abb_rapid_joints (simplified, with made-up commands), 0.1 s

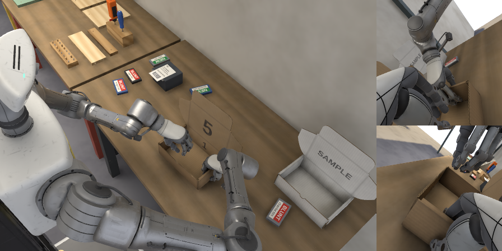R joints 46 47 -63 94 98 -53 -59, 572 -139 29, -2 7 -100, -13 99 7, 5, tips 18 44 132, 24 65 135, 7 65 135, -11 65 130. L joints 26 28 -55 124 18 -62 19, 511 -24 131, 21 -15 -97, -53 81 -24, 12, tips 16 -32 134, 25 -59 135, 6 -61 135, -11 -57 131. Torso joints 794. Base. Camera 61 -603 1176, 41 49 -77, 79 -61 3
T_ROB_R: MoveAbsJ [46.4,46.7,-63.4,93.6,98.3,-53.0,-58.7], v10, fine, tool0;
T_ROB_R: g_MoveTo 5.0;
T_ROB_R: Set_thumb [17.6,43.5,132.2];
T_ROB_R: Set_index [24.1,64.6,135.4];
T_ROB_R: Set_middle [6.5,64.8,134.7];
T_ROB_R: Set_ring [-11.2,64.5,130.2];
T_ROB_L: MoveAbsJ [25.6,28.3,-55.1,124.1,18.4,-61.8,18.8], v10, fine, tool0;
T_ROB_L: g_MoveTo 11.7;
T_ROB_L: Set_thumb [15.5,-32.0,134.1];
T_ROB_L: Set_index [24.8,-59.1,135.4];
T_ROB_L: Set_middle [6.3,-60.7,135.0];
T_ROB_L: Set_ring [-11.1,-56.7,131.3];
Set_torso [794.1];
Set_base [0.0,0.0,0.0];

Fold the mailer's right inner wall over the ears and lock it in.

T_ROB_R: MoveAbsJ [46.4,46.8,-63.4,93.7,98.3,-52.9,-58.6], v10, fine, tool0;
T_ROB_R: g_MoveTo 0.0;
T_ROB_R: Set_thumb [11.6,54.8,127.5];
T_ROB_R: Set_index [23.3,57.3,133.1];
T_ROB_R: Set_middle [6.4,61.9,133.8];
T_ROB_R: Set_ring [-11.1,62.8,129.5];
T_ROB_L: MoveAbsJ [21.9,16.8,-57.5,119.9,0.7,-66.4,25.4], v500, fine, tool0;
T_ROB_L: g_MoveTo 7.9;
T_ROB_L: Set_thumb [15.3,-32.0,134.0];
T_ROB_L: Set_index [24.8,-54.2,135.4];
T_ROB_L: Set_middle [6.3,-56.7,134.9];
T_ROB_L: Set_ring [-11.1,-56.2,131.2];
